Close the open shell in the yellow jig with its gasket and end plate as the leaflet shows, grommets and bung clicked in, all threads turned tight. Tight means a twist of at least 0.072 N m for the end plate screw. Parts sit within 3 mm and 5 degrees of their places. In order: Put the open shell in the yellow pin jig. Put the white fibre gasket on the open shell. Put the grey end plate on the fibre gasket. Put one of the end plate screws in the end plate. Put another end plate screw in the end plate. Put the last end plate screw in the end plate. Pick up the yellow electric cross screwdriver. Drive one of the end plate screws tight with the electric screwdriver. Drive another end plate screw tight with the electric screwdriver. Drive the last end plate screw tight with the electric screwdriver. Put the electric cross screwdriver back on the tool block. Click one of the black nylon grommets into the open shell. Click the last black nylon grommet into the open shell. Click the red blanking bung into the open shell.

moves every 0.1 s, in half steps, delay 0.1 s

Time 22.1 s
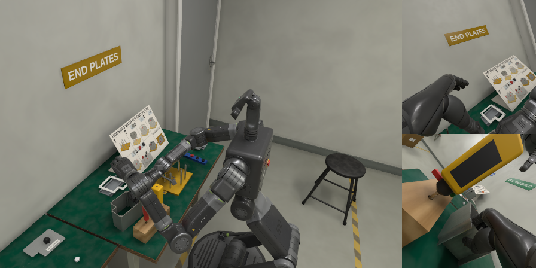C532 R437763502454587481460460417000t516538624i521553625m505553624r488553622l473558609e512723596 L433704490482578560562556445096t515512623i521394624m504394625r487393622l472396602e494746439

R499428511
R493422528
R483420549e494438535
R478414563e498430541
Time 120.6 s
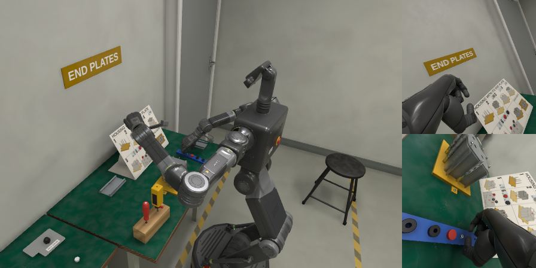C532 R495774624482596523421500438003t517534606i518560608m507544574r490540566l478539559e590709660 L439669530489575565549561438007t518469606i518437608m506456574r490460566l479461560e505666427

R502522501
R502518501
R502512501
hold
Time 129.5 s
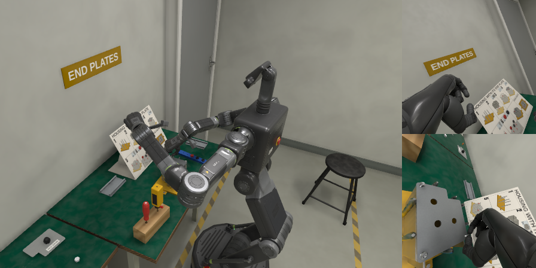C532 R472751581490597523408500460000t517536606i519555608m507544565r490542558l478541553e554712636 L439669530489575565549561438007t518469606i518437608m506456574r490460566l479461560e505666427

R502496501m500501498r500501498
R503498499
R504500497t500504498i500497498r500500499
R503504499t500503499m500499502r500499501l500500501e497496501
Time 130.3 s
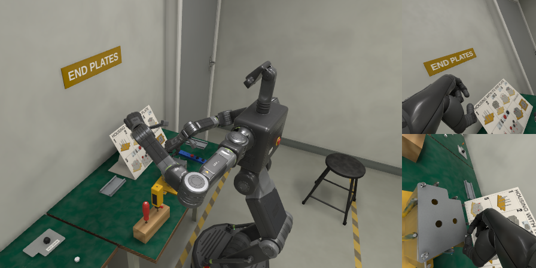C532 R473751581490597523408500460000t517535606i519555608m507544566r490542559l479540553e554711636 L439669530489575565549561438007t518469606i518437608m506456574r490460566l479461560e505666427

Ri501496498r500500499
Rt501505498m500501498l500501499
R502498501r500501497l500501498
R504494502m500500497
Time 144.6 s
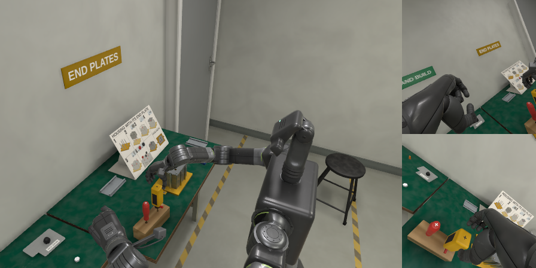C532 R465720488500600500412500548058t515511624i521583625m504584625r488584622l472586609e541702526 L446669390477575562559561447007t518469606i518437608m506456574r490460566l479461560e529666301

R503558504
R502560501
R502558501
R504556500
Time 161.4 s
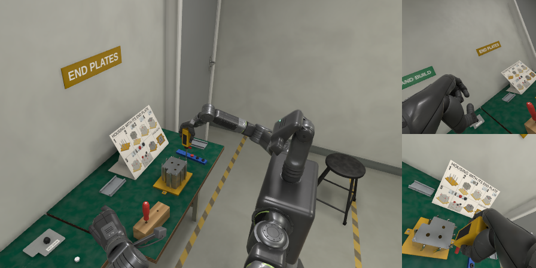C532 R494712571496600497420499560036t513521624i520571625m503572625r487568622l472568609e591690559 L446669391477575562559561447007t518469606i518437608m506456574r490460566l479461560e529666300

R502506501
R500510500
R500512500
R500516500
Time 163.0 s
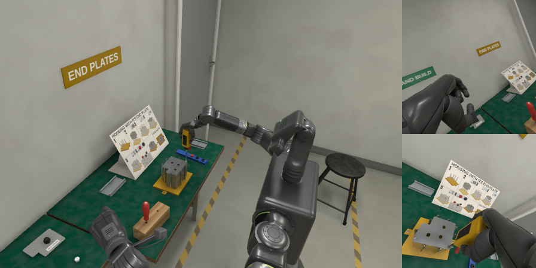C532 R495713571495600497420497560036t514521624i520571625m503572625r487568621l472568609e591690559 L446669390477575562559561447007t518469606i518437608m506456574r490460566l479461560e529666300

R501518503
hold
R499518502
hold
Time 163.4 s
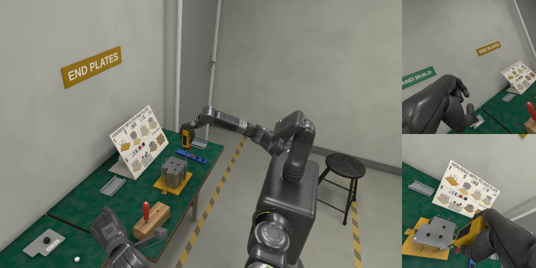C532 R495713571495600497420497560036t514521624i520571625m503572625r487568621l472568609e591690559 L446669390477575562559561447007t518469606i518437608m506456574r490460566l479461560e529666300

R501518503
R501518503
hold
hold
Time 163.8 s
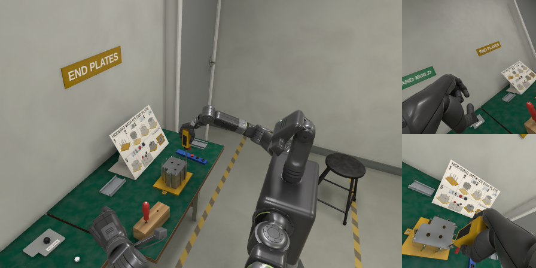C532 R494713571495600497420498560036t514521624i520571625m503572625r487568621l472568609e591691559 L446669390477575562559561447007t518469606i518437608m506456574r490460566l479461560e529666300

hold
R501518503
Rt504542483m501487497r501493498
R501518503
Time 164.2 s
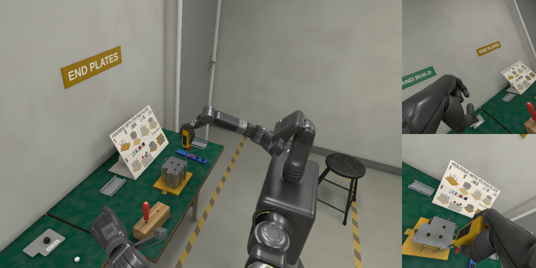C532 R495713571495600497420498560036t514521624i520571625m503572625r487568621l472568609e591691558 L446669390477575562559561447007t518469606i518437608m506456574r490460566l479461560e529666300

hold
R500518500
hold
R500518500
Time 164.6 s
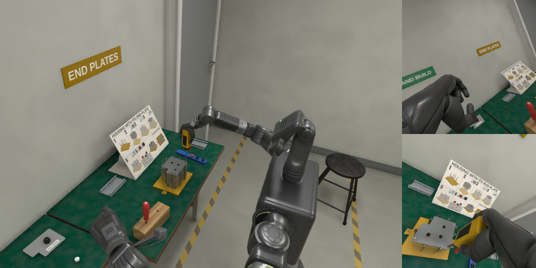C532 R495714571495600497420498560036t514521624i520572625m503572625r487568621l472568609e591691558 L446669390477575562559561447007t518469606i518437608m506456574r490460566l479461560e529666300

hold
R501518503
hold
hold
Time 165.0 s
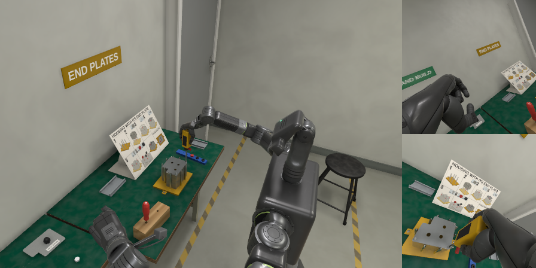C532 R494714571495600497420497560036t513521624i520571625m504573626r487568621l472568609e592691558 L446669390477575562559561447007t518469606i518437608m506456574r490460566l479461560e529666300

hold
Rt509542483m500485495
R502520505t513541484m500483495
hold
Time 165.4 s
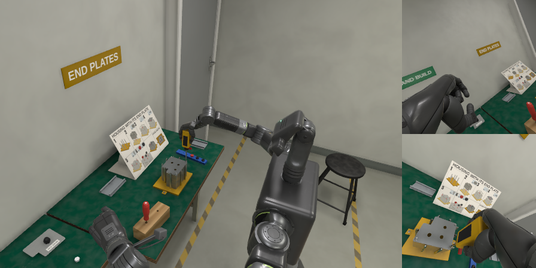C532 R494714570494600497419497559036t506523623i521571625m505575626r487568621l472568609e592691558 L446669390477575562559561447007t518469606i518437608m506456574r490460566l479461560e529666300

Rt517541483m499482494
hold
Rt518541483
hold
Rt519542483
Rt520542483
hold
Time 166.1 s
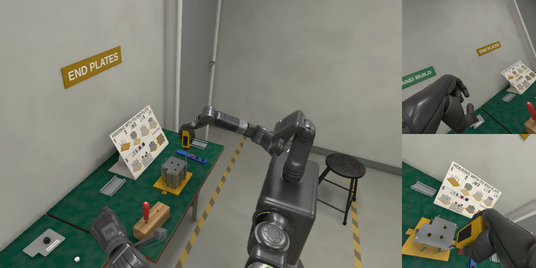C532 R494714570494600497419497558036t507522623i521570625m505575626r487567621l472568609e592691558 L446669390477575562559561447007t518469606i518437608m506456574r490460566l479461560e529666300

R503516504500498496500t521542482r500494498
R503506504500484496500
R503500504499470497500t521543482
R503498504498466499500
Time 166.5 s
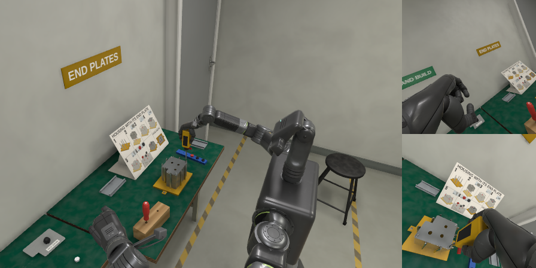C532 R494714571496600497412498547036t512522624i521571625m504574625r487564620l472568609e593690559 L446669390477575562559561447007t518469606i518437608m506456574r490460566l479461560e529666300

R502496501500466500500
R501494498500468500500t514543481i499474491m500485495r501499500
R501492498500470500500
R501492498500474500500
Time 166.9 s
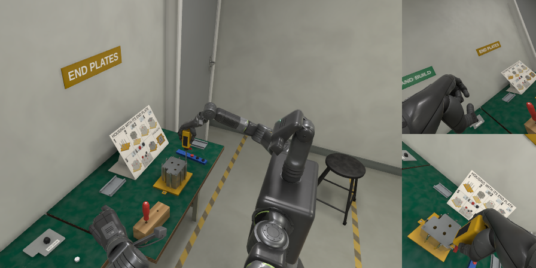C532 R495714571498600496403499524035t522522624i520573625m504572625r488560619l472568609e593689559 L446669391477575562559561447007t518469606i518437608m506456574r490460566l479461560e529666300

R501492498500476500500t506542482i500472491m500487496r500502501
R502492496499476502500t503541482r500503502
R502492496499478502500
R504492497500478500500t499540483m501489497r499505502
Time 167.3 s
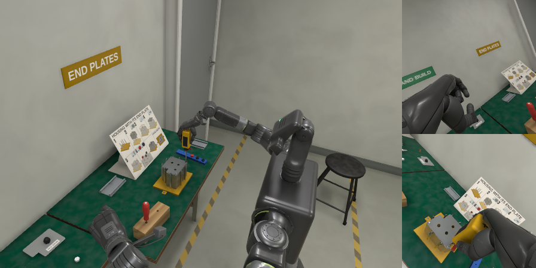C532 R495713571498600495400498507034t526523624i520573626m503570625r488559619l472568609e592689559 L446669391477575562559561447007t518469606i518437608m506456574r490460566l479461560e529666300

R503494499500482500500t498540483r499508502
Rt497540483
Rt496540483r501499500
hold
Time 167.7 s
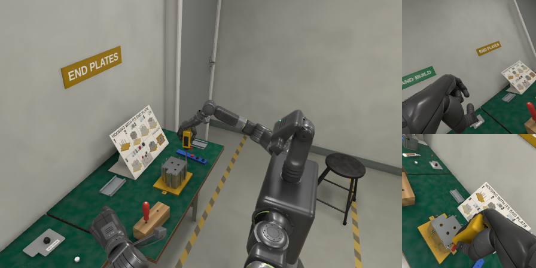C532 R495713571498600495400498499034t524523624i520573626m503571625r487566621l472568609e591689559 L446669390477575562559561447007t518469606i518437608m506456574r490460566l479461560e529666300

Rt496540483r501495499
hold
R501488498500498500500t495541483m501489496r500498500
R501482498
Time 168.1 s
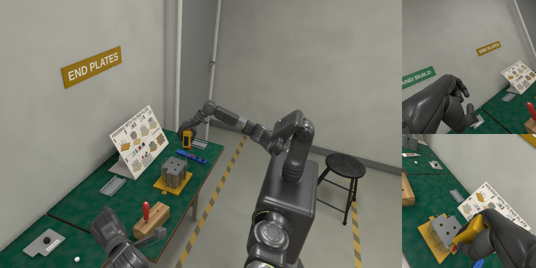C532 R495713571499600495400498498035t522522624i520573626m503571625r488565621l472568609e591689559 L446669391477575562559561447007t518469606i518437608m506456574r490460566l479461560e529666300

R499474497500502500500
R498472490500506500500t497541483m501487496r500498499
R489468468500514500500
R478468445500522500500t498541483i500473491r501496498e487492500
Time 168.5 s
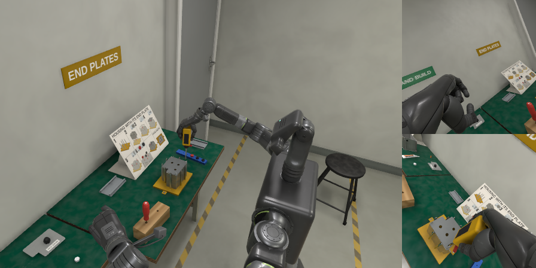C532 R494708568498600495400499503035t517522624i520573626m504572626r487567622l472568609e590688559 L446669391477575562559561447007t518469606i518437608m506456574r490460566l479461560e529666300

R469476423500530500500r501493498
R463488411500534500500
R463500411498536499500
R466508419498532499500
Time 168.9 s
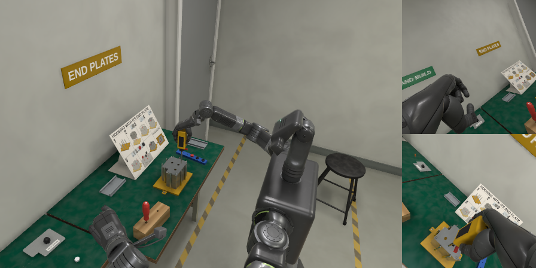C532 R488705554497600495402498522036t516522624i519572625m504572626r487567622l472568609e586688558 L446669390477575562559561447007t518469606i518437608m506456574r490460566l479461560e529666300

R475514441500524500500
R485516462500516500500
R496510485
Rt499541483
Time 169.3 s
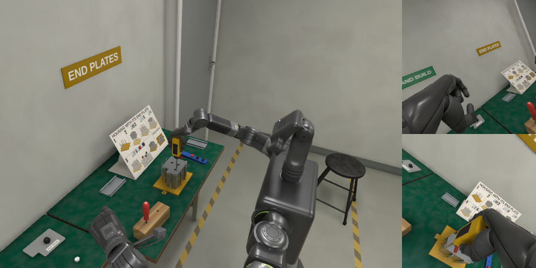C532 R483709543497600495407499537036t516522624i519572625m504572626r487567622l472568609e577692555 L446669390477575562559561447007t518469606i518437608m506456574r490460566l479461560e529666300

R504498502499500502500
R502496501
hold
R502500501502500501500
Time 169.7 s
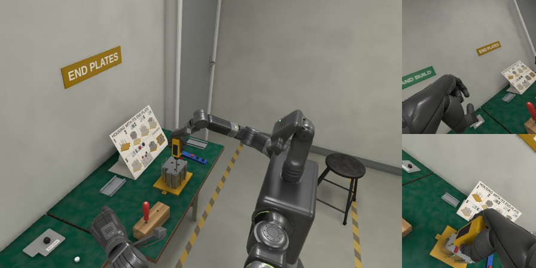C532 R483709543497600495407499537036t515522624i520572625m504573626r487567622l472568609e578692555 L446669390477575562559561447007t518469606i518437608m506456574r490460566l479461560e529666300

R504508502
R504512502503502499500
R504510502
R502508501
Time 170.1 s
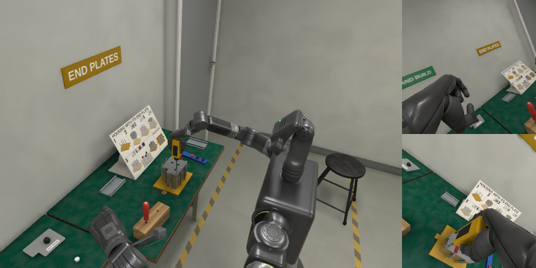C532 R483711543497600497407498538036t515522624i520572625m504573626r487567622l472568609e578693555 L446669390477575562559561447007t518469606i518437608m506456574r490460566l479461560e529666300

R502508501
R502508501
R503508499
R502512501500500500500
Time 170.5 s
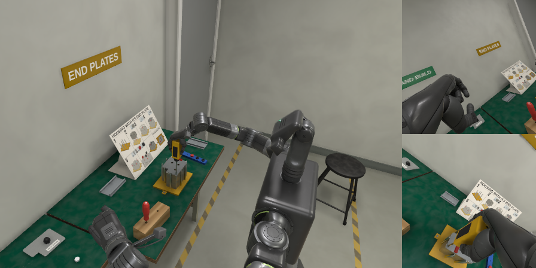C532 R483712543496600497407498538036t515522624i520572625m504573626r487567622l472568609e579693555 L446669390477575562559561447007t518469606i518437608m506456574r490460566l479461560e529666300

R502516501
hold
R504516502
hold
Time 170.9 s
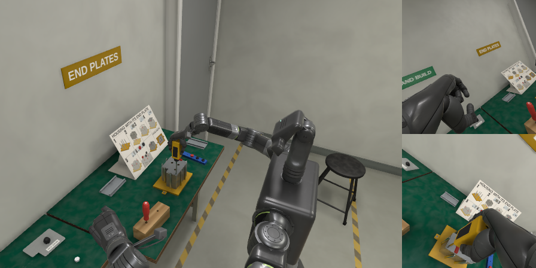C532 R483713543495600497407497538036t515522624i520572625m504573626r487567622l472568609e579694555 L446669390477575562559561447007t518469606i518437608m506456574r490460566l479461560e529666300

hold
R501516503
hold
R502516501
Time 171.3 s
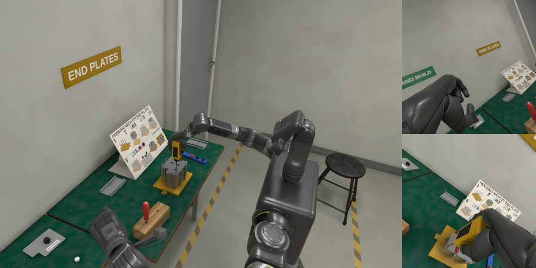C532 R483713543495600497408497538036t515522624i520572625m504572626r487567622l472568609e579694555 L446669390477575562559561447007t518469606i518437608m506456574r490460566l479461560e529666300

R502518501t500541483i501475492r501492497
R502520501
hold
Rm500484495r501496499
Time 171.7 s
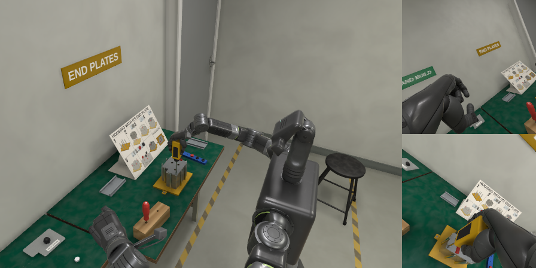C532 R483713543495600497407497538036t511522624i522572625m504574626r487564621l472568609e579694555 L446669390477575562559561447007t518469606i518437608m506456574r490460566l479461560e529666300

Rt505541484
hold
hold
Rt506541484r501497499
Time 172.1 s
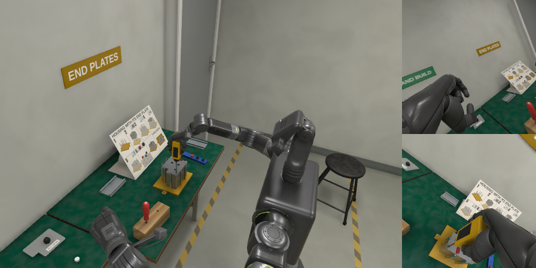C532 R483713543495600497407497538036t511522624i522571625m504574626r487564621l472568609e579694555 L446669390477575562559561447007t518469606i518437608m506456574r490460566l479461560e529666300

hold
R504520502
Rt507541483
hold
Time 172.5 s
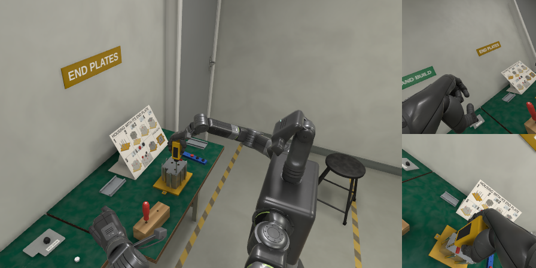C532 R483713543495600497407497538036t512522624i522572625m504574626r487564621l472568609e579694555 L446669390477575562559561447007t518469606i518437608m506456574r490460566l479461560e529666300

hold
R501518503
hold
Rt507541483
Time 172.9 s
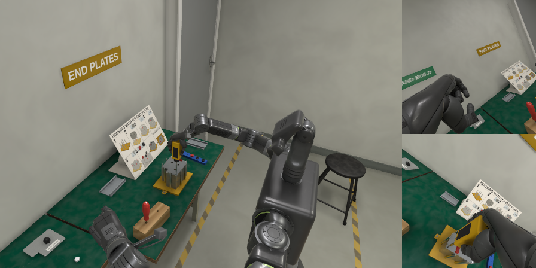C532 R483714543495600497408497538036t513522624i522572625m504574626r487564621l472568609e579694555 L446669390477575562559561447007t518469606i518437608m506456574r490460566l479461560e529666300

R502518501
hold
hold
hold
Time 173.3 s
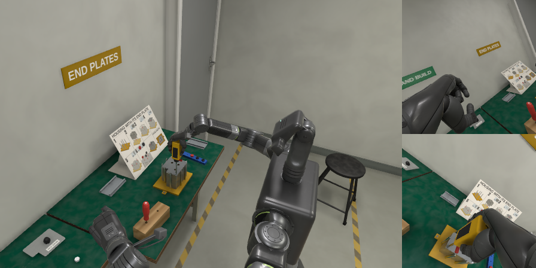C532 R483714543495600497407497538036t514522624i522572625m504573626r487563620l472568609e579694555 L446669390477575562559561447007t518469606i518437608m506456574r490460566l479461560e529666300

R501518503
hold
R504518502
Rt508541483i498475492
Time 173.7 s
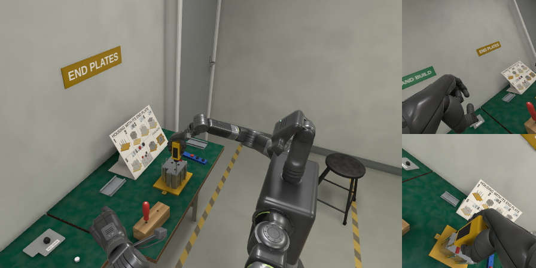C532 R483714543495600497407497537036t509523624i523571625m505575626r487564621l472568609e579694555 L446669390477575562559561447007t518469606i518437608m506456574r490460566l479461560e529666300

Rt513541484m499481494r501496499
hold
R503518504t513541483m499482494
hold
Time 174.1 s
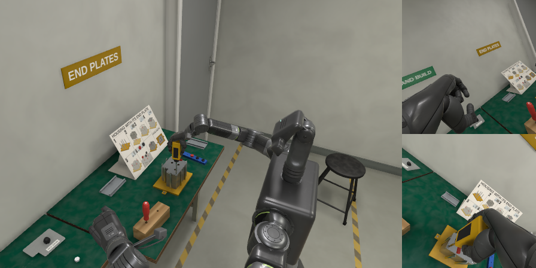C532 R483714543495600497407497537036t510522624i522571625m505575626r488564621l472568609e580694555 L446669390477575562559561447007t518469606i518437608m506456574r490460566l479461560e529666300

Rt515542483r500497499
hold
hold
R503520504t517542483
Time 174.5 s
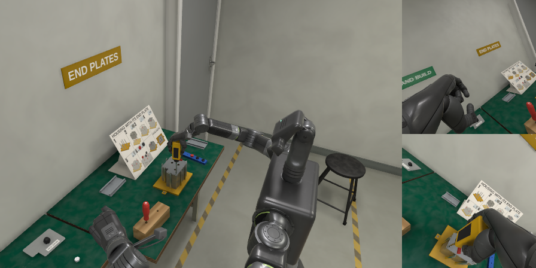C532 R483714543495600497407496536036t510522624i522571625m505575626r487564621l472568609e580694555 L446669390477575562559561447007t518469606i518437608m506456574r490460566l479461560e529666300

hold
R502522505
Rt518542482
hold
Rt519542482m499481494
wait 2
R503512504499490497500
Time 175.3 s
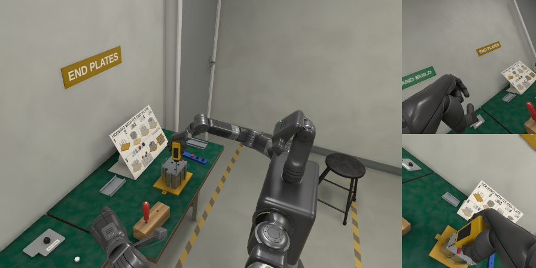C532 R483714543495600497407496535036t511522624i522571625m505575626r487564621l472568609e580694555 L446669390477575562559561447007t518469606i518437608m506456574r490460566l479461560e529666300

R503502504499474497500i497475491
R503498504499466497500
R502496501500466500500t516543481i498474491m499483494r500501501
R502494501500466500500r500504501
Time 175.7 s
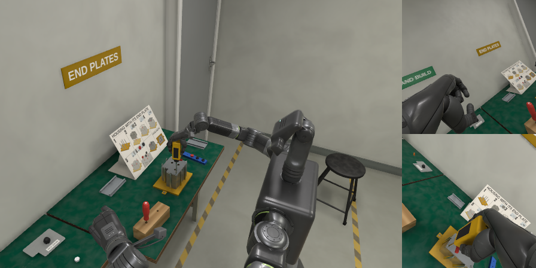C532 R483714543497600496401498516036t518522624i520572625m503573625r487561620l472568609e581693556 L446669391477575562559561447007t518469606i518437608m506456574r490460566l479461560e529666300

R503492499500468500500t510542481m500485495r500507502
R503492499500472500500
R503492499499476502500t504540483i501472491m501487496r500504501
R503492499499478502500t501540483m502489496r500498499
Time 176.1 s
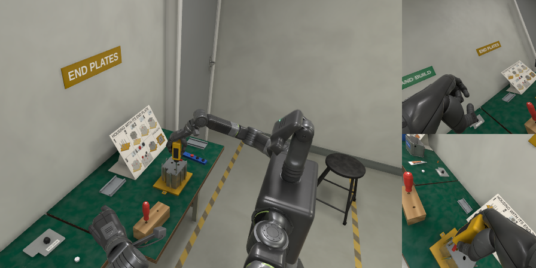C532 R483714543498600496400498493034t525523624i518573625m502570625r487566622l472568609e581693556 L446669391477575562559561447007t518469606i518437608m506456574r490460566l479461560e529666300

R503492499500476500500t499540483r501494498
R504492497500476500500
R503494499498478499500t497540483r500499500
R502496501498486499500t496540483r500501500
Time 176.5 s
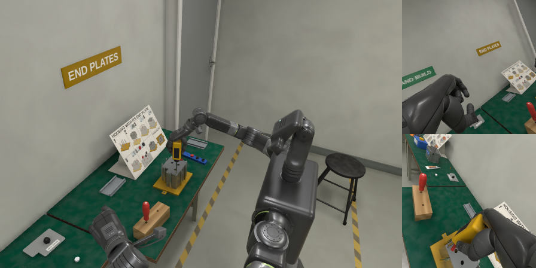C532 R483713543498600496403498477034t526523624i519573625m503570625r488562620l472568609e579692556 L446669390477575562559561447007t518469606i518437608m506456574r490460566l479461560e529666300

Rt495540483
hold
Rt495540483r500496499
hold
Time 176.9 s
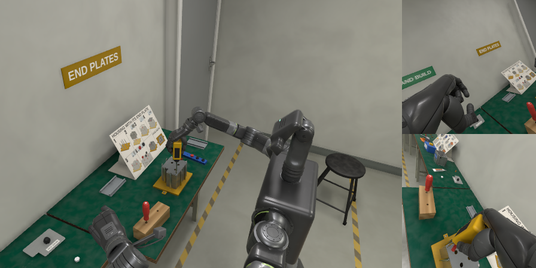C532 R483713543499600495404498473034t523523624i519573625m503571625r488564621l472568609e579692555 L446669390477575562559561447007t518469606i518437608m506456574r490460566l479461560e529666300

R502492501t495540483m501488496
R502486501
R501478498t495541483r501497499
R501474494500504500500
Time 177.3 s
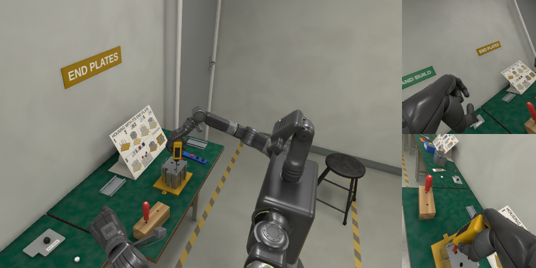C532 R483712543499600495404498473035t521522624i519573625m503571625r487564621l472568609e579692555 L446669390477575562559561447007t518469606i518437608m506456574r490460566l479461560e529666300

R495472478502510501500
R488472456502516501500t497541483i501474491r501494498e485488499
R480478432500524500500
R472486415500530500500
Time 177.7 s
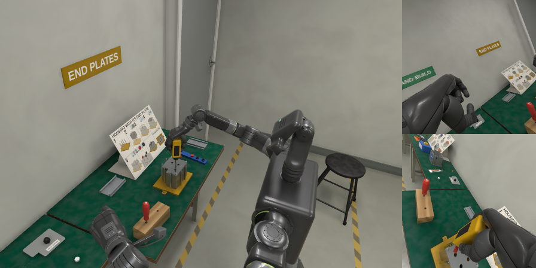C532 R482707538499600496402498481036t517522624i521572625m503572625r487566621l472568609e575690555 L446669391477575562559561447007t518469606i518437608m506456574r490460566l479461560e529666300

R469498403500534500500
R469504400500536500500
R469510400500538500500
R469516405500536500500
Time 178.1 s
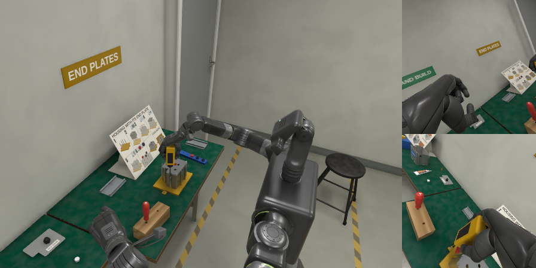C532 R476707521498600496400498502036t514522624i522572625m504573625r487565621l472568609e567692551 L446669390477575562559561447007t518469606i518437608m506456574r490460566l479461560e529666300

R469524403499536502500
R471528408499536502500
R475534414500534500500t504541484i499475492m500484495r501495499
R478540422500532500500
